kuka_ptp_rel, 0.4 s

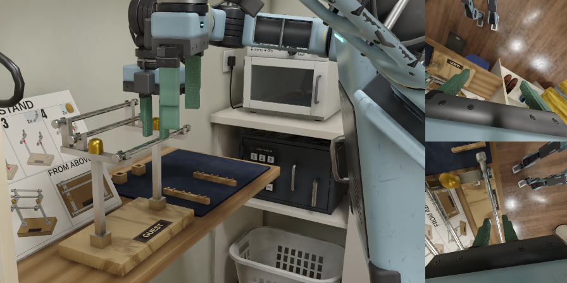R joints 104 18 -86 97 94 -95 5, 430 -31 237, 0 0 -100, -96 28 0, 26. L joints 140 51 -106 127 -61 88 -108, 321 206 334, 0 0 -100, 0 100 0, 110. Torso joints 504. Base. Camera 181 787 462, 16 -95 -28, -98 -17 2

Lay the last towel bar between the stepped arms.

R: PTP_REL {A1 2.81, A2 6.36, A3 3.05, A4 5.35, A5 3.71, A6 -3.47, A7 -0.08}
R: GRIP(55.0)
L: PTP_REL {A1 0.02, A2 0.05, A3 0.00, A4 -0.01, A5 0.00, A6 0.02, A7 -0.04}
